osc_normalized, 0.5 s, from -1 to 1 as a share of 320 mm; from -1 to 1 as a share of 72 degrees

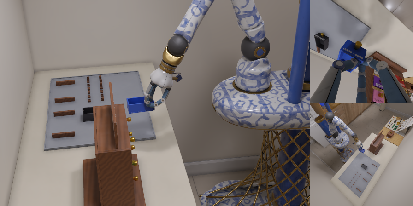R 494 121 973, 43 3 -90, -6 100 0, 0, tips 0 -9 146, 5 5 145, -6 5 145. Base. Camera 634 1663 1871, -9 -86 -50, -99 12 -3

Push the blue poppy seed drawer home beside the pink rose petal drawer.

[-0.039, 0.438, 0.102, 0.002, -0.001, -0.026, 0.71, 0.000, 0.000, 0.000, 0.000, 0.000, 0.000, 0.000, 0.000, 0.000, 0.000, 0.000, 0.000]
